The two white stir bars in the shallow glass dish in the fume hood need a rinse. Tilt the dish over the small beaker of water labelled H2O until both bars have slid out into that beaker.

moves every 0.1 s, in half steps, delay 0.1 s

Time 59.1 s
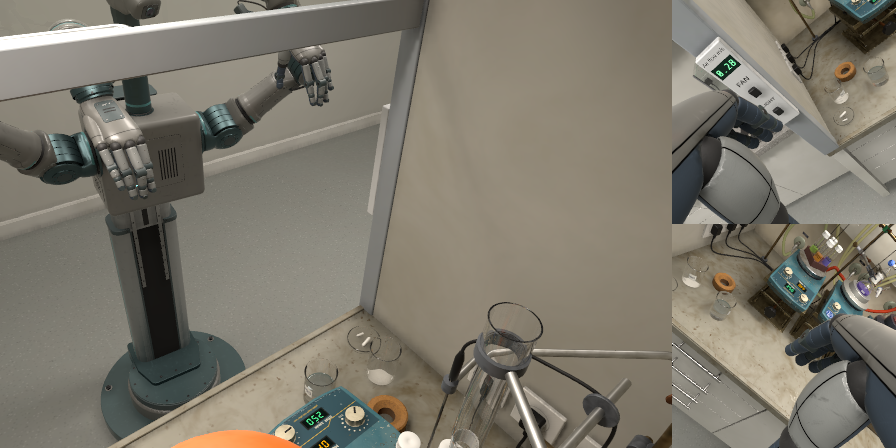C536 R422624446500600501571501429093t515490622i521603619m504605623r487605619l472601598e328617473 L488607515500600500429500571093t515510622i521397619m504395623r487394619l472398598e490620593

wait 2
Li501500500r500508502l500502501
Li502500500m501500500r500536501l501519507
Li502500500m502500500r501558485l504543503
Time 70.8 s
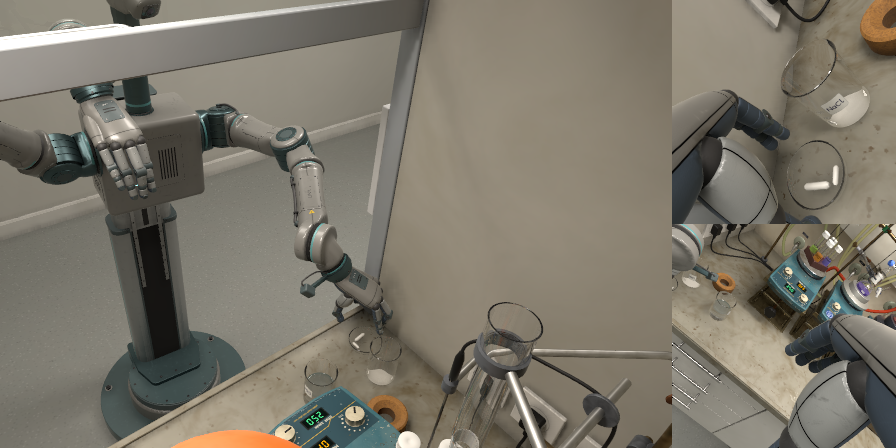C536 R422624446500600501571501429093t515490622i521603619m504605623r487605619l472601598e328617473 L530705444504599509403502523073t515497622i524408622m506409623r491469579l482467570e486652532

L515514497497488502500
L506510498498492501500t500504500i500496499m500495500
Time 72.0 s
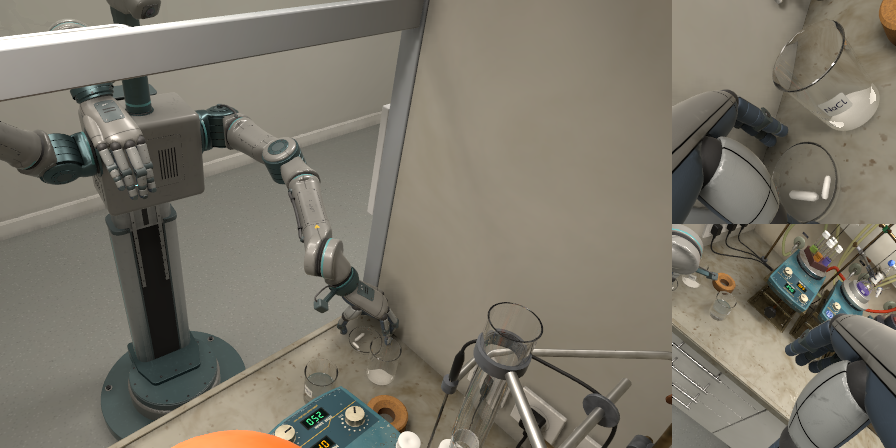C536 R422624446500600501571501429093t515490622i521603619m504605623r487605619l472601598e328617473 L533713443501600507401500512082t515501622i524404622m506404623r491469579l482467570e482658528

hold
hold
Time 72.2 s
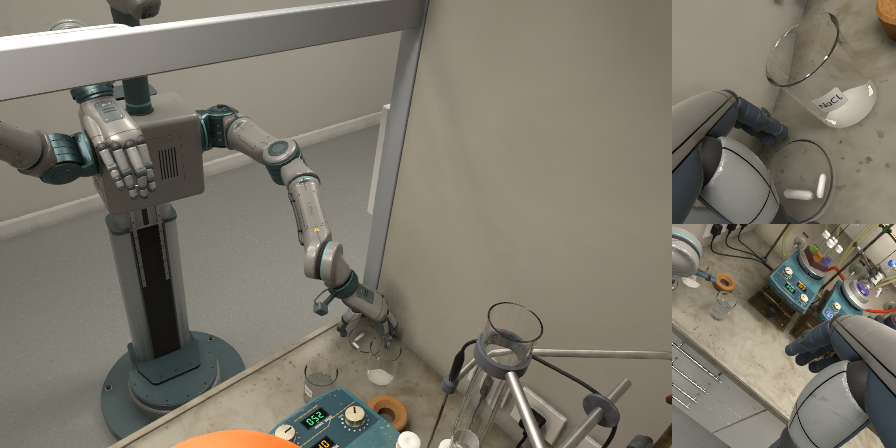C536 R422624446500600501571501429093t515490622i521603619m504605623r487605619l472601598e328617473 L533714443501600507401500513082t515501622i524404622m506404623r491469579l482467570e482658528

hold
L498504501t500498500i500501500m500501500r500500499
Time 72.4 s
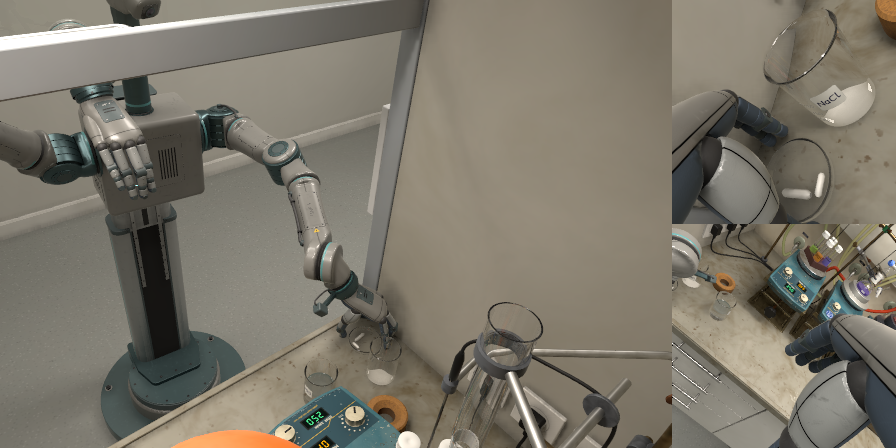C536 R422624446500600501571501429093t515490622i521603619m504605623r487605619l472601598e328617473 L533715443501600507401500513082t515501622i524404622m506404623r491469579l482467570e482658528

L500508503498500501500t500493501i500503501m500503500r500501497l501501499
L501508502t500498500i500501500m500501500r500500499l501500500
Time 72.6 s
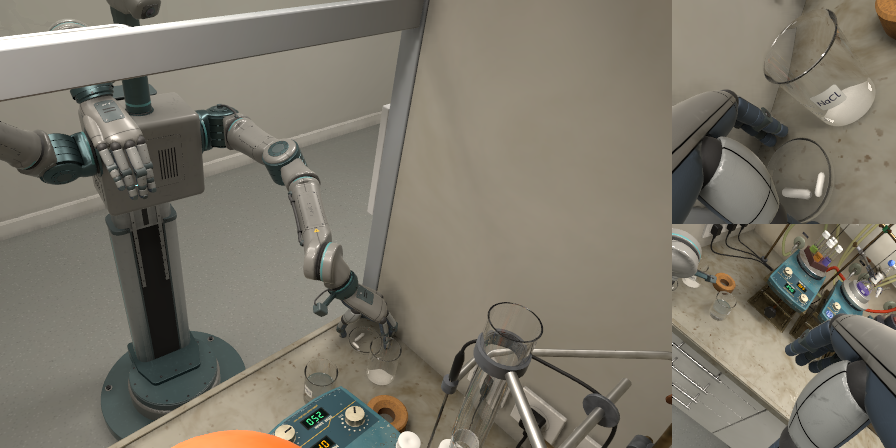C536 R422624446500600501571501429093t515490622i521603619m504605623r487605619l472601598e328617473 L533715443501600507401500513081t515500622i524405622m506404623r491469579l482467570e482658528

L500506500t500499500i500502501m500503500
Lm500502500
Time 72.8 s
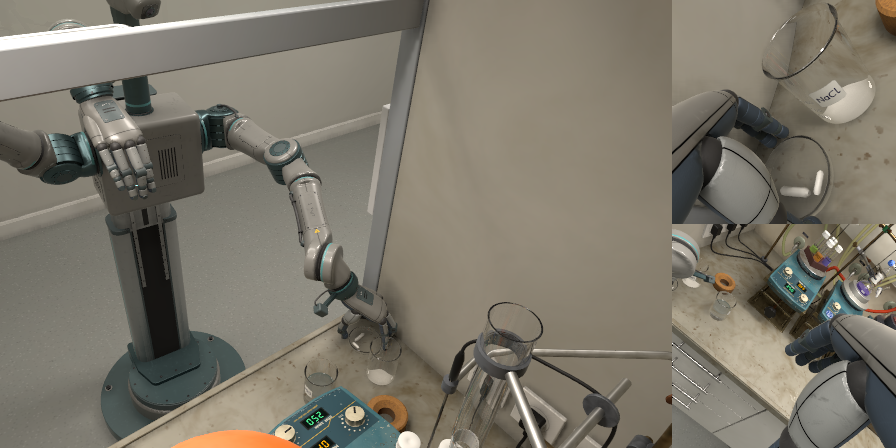C536 R422624446500600501571501429093t515490622i521603619m504605623r487605619l472601598e328617473 L533716444500600506401500512075t515496622i524406622m506406623r491469578l482468569e483658528

Ll500500501
Lt500496500i500505501m500505500
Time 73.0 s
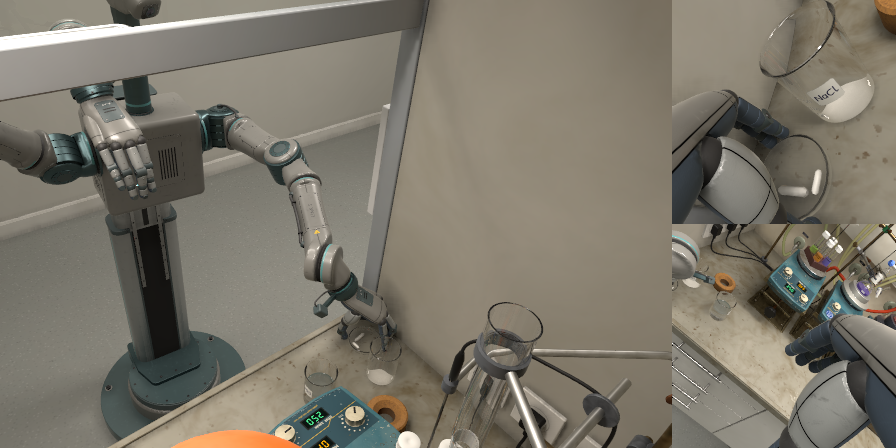C536 R422624446500600501571501429093t515490622i521603619m504605623r487605619l472601598e328617473 L533716443500600506401500512075t515497622i524407622m506407623r491469578l482468570e483658528

hold
Lt500496500i500505501m500505500
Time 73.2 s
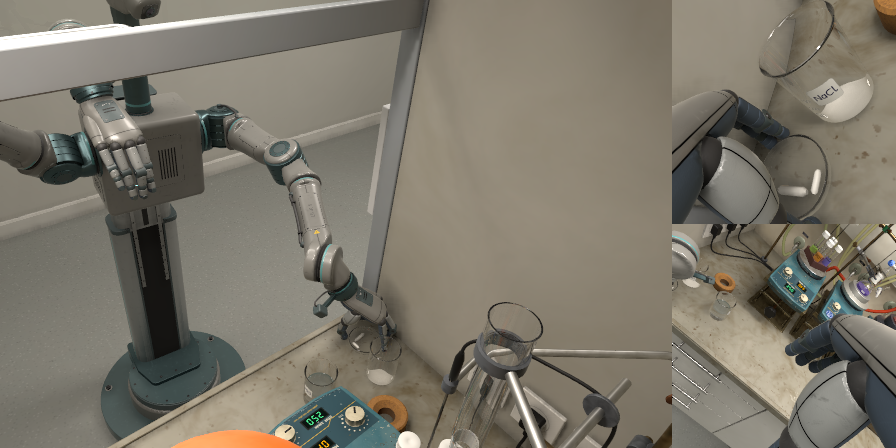C536 R422624446500600501571501429093t515490622i521603619m504605623r487605619l472601598e328617473 L533716443500600506401500512073t515497622i524409622m506408623r491469578l482468570e483658528

Lt500502500m500500499
Lt500499500i500498500m500501500
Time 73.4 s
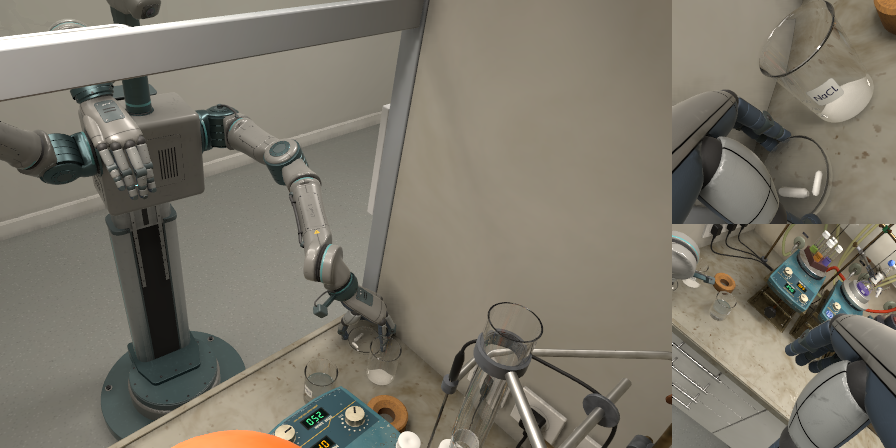C536 R422624446500600501571501429093t515490622i521603619m504605623r487605619l472601598e328617473 L533716443500600506401500512069t515495622i524412623m506410623r491469578l482468570e483658528

Lt500494500i500499500m500503500r500501498l501500499
Lt500488500i500503500m500506500r500501496l501501496
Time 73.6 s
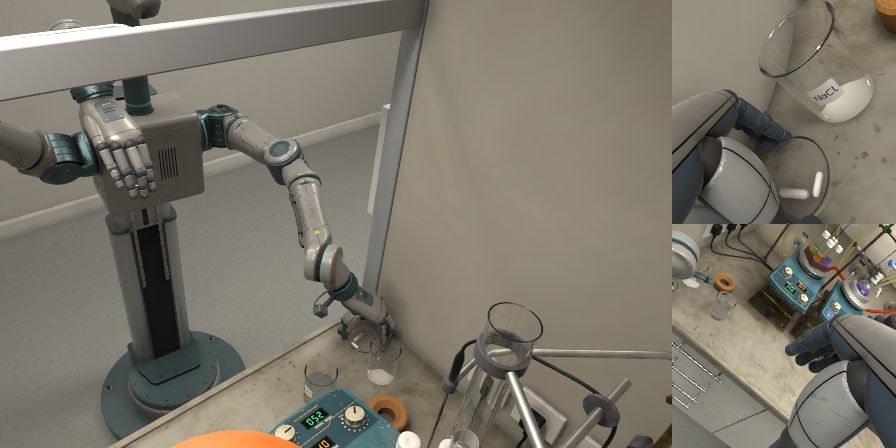C536 R422624446500600501571501429093t515490622i521603619m504605623r487605619l472601598e328617473 L533716443500600506401500512070t515496622i524412623m506411623r491469578l482468570e483658528

Lt500488500i500505501m500507500l502501496
Lt500488499i500506500m500509499r500501496l502501496
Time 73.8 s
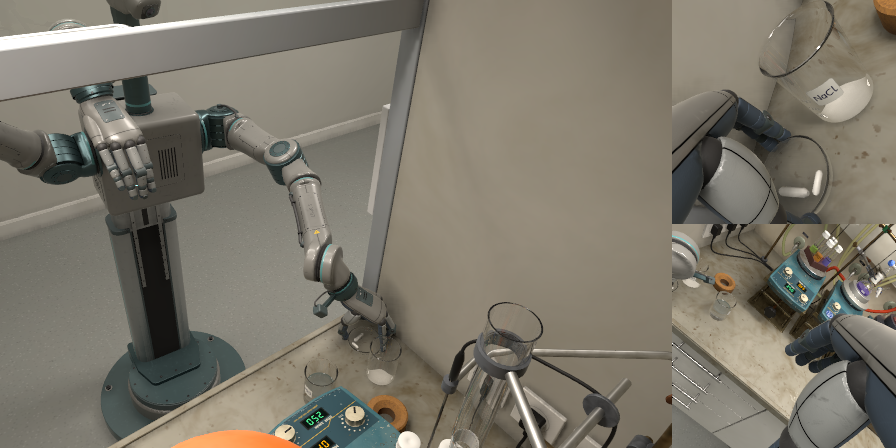C536 R422624446500600501571501429093t515490622i521603619m504605623r487605619l472601598e328617473 L533716443500600506401500513068t515494622i524411623m506411623r491469577l482468569e483658528

Lm500509499r500501496l502500496
Lr500501496l501500496
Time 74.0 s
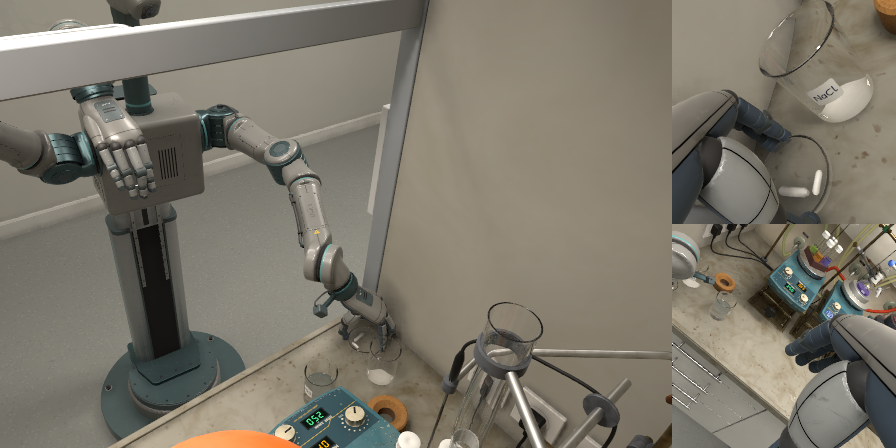C536 R422624446500600501571501429093t515490622i521603619m504605623r487605619l472601598e328617473 L533716443500600506401500512067t515493622i524412623m506411623r491470575l483469566e483658528

Li499505501r500501496l501501496
Lr500501496l501501496
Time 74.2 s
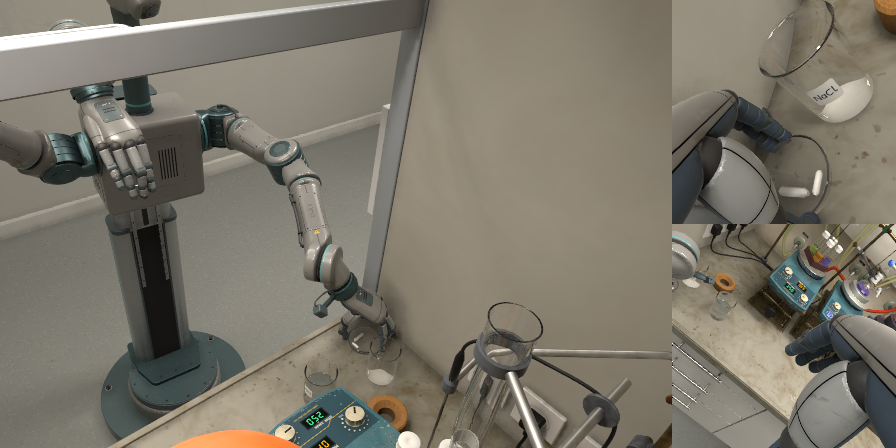C536 R422624446500600501571501429093t515490622i521603619m504605623r487605619l472601598e328617473 L533716443500600506401500512066t515493622i524413623m506412623r492470572l484469563e483658528

Lr500501496
L500494500t500488499r500501496
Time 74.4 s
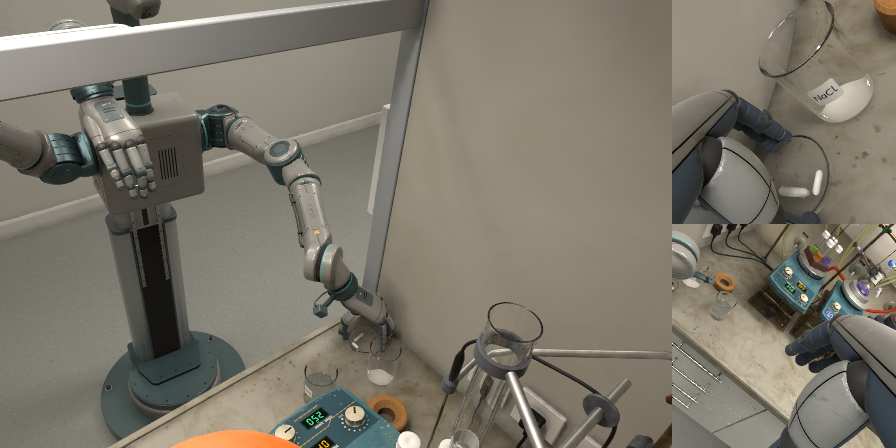C536 R422624446500600501571501429093t515490622i521603619m504605623r487605619l472601598e328617473 L533716443500600506401500512066t515493622i524412623m506412623r492471570l484470560e483658528

L500486500r500500496l500499499
L497472502
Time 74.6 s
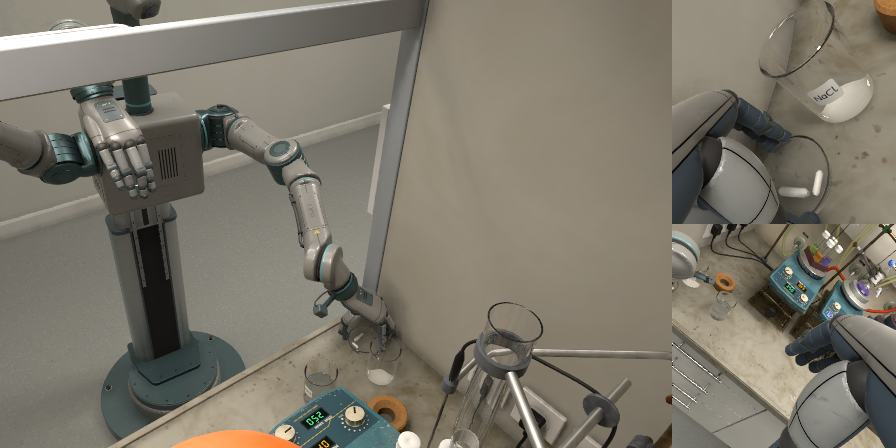C536 R422624446500600501571501429093t515490622i521603619m504605623r487605619l472601598e328617473 L533716443500600506401500513066t515493622i524413623m506412623r492472568l484470559e483658528

L491460504502502499500r500500496l500499499e508482511
L481448504505512497500e515476521
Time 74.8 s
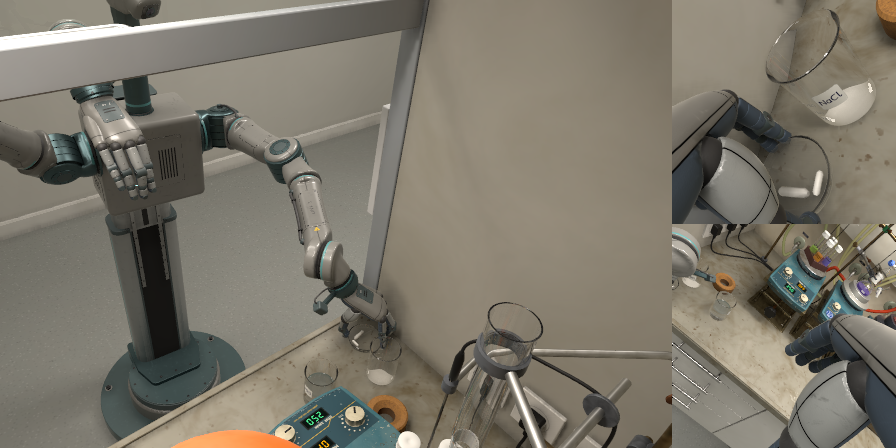C536 R422624446500600501571501429093t515490622i521603619m504605623r487605619l472601598e328617473 L533713443500600506401500513066t515493622i524413623m506412623r492471567l484469558e483657529

L473446504507524495500
L470448502510532493500
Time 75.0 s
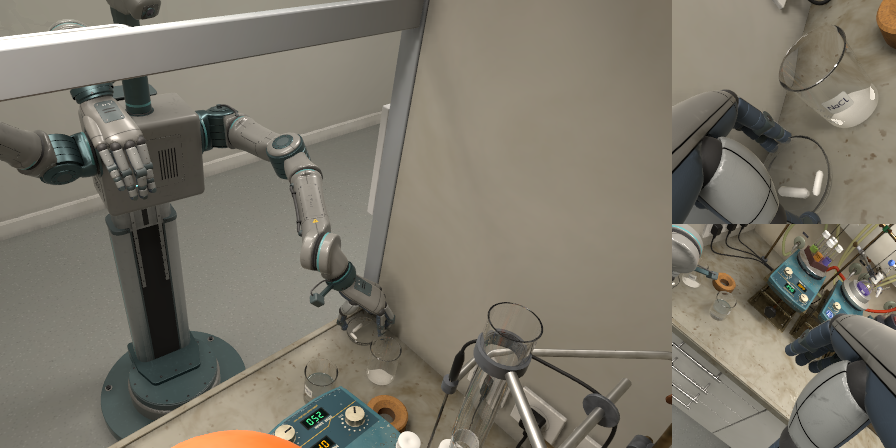C536 R422624446500600501571501429093t515490622i521603619m504605623r487605619l472601598e328617473 L531708444502600508401501516066t515493622i524413623m506412623r492472566l483469557e485654531

L468460500511536492500
L470466496510538490500
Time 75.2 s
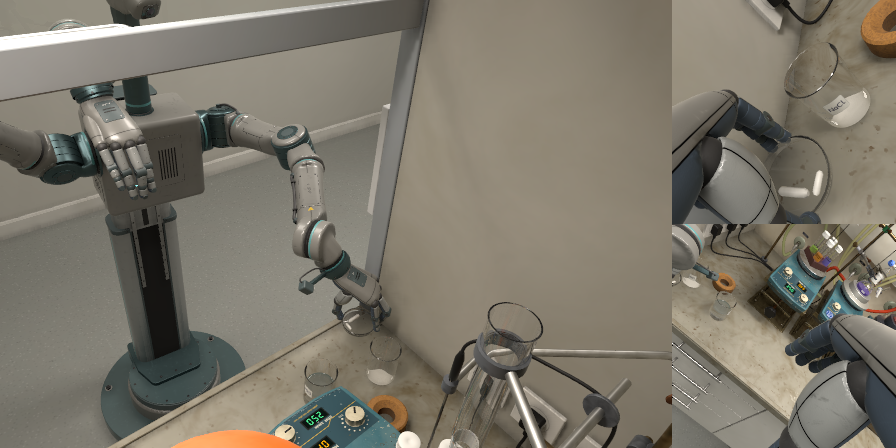C536 R422624446500600501571501429093t515490622i521603619m504605623r487605619l472601598e328617473 L528702444506599510404503528066t515493622i524413623m506412623r492472565l483469557e487650534

L472470495510540490500
L473476492510540493500
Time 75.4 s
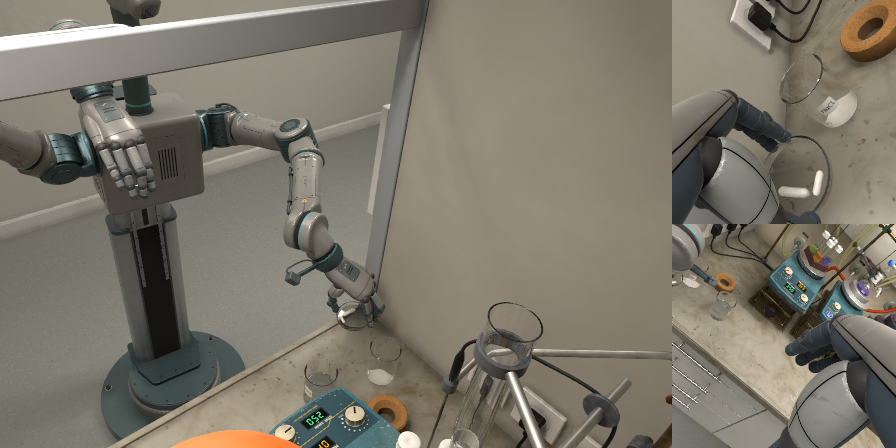C536 R422624446500600501571501429093t515490622i521603619m504605623r487605619l472601598e328617473 L525698444512598513410505542066t515493622i524413623m506412623r492472565l483469557e488647537

L473480490511540492500e508494511
L476482487511540492500e507498510
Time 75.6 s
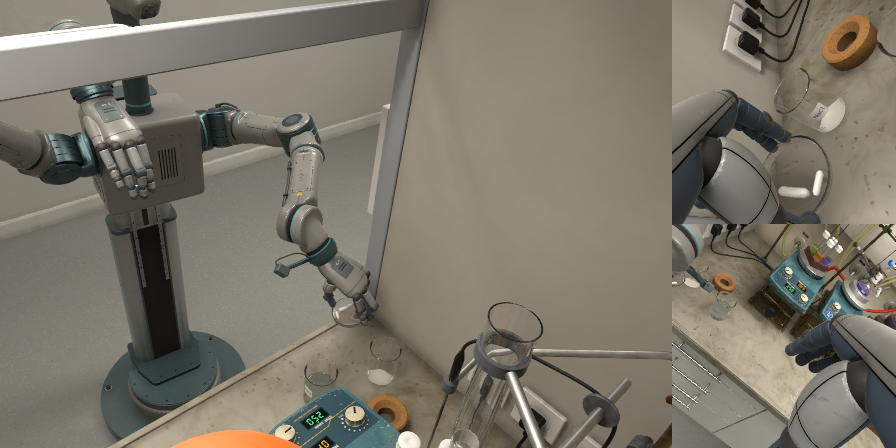C536 R422624446500600501571501429093t515490622i521603619m504605623r487605619l472601598e328617473 L522695443517597515417506556066t515493622i524413623m506412623r492472565l483469557e490645539

L478484486511538492500e505498507
L478486483510538490500
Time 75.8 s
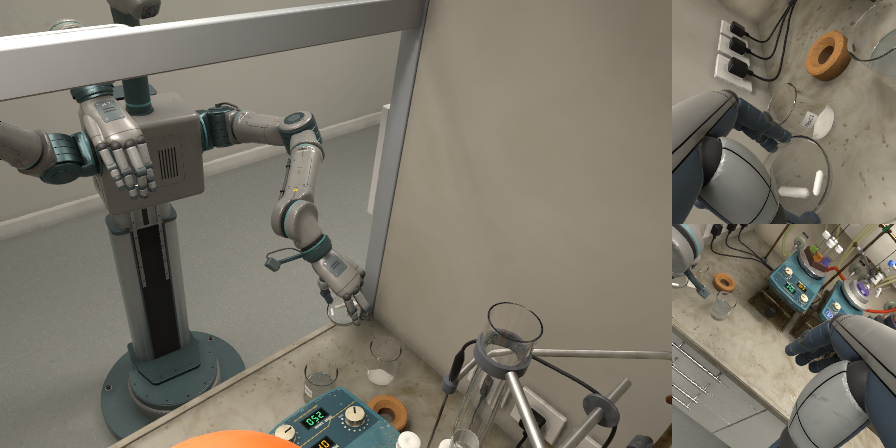C536 R422624446500600501571501429093t515490622i521603619m504605623r487605619l472601598e328617473 L519693442523596516427506568066t515493622i524413623m506412623r492472565l483469557e490645540

L479488481510540490500
L483488475510540493500
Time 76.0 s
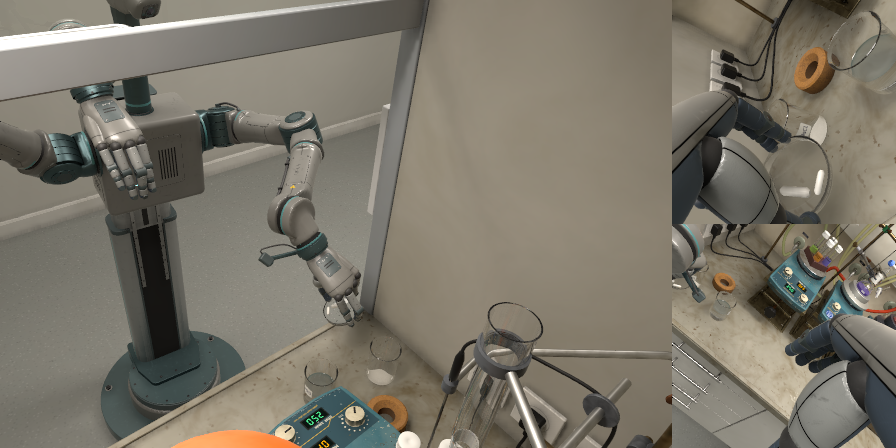C536 R422624446500600501571501429093t515490622i521603619m504605623r487605619l472601598e328617473 L517691440529594516438505579066t515493622i524413623m506412623r492472565l483469557e491645541

L484492474510540493500
L488496472510540490500
